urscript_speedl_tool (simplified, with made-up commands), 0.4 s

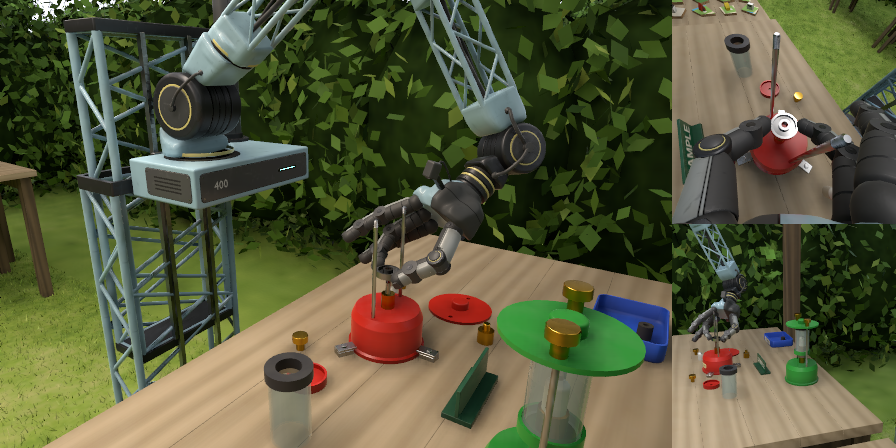R 90 292 685, -72 61 -33, -48 -9 87, 32, tips 0 -28 176, 30 95 176, 0 27 178, -30 95 177. Camera 426, 0 31 95, 100 0 0

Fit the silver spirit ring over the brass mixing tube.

speedl(in_tool([-0.011, -0.002, 0.009, 0.00, 0.00, 0.00]), a=5)
rq_move(226)
set_thumb([0.000, 0.000, 0.000])
set_index([0.000, 0.000, 0.000])
set_middle([0.000, 0.000, 0.000])
set_ring([0.000, 0.000, 0.000])
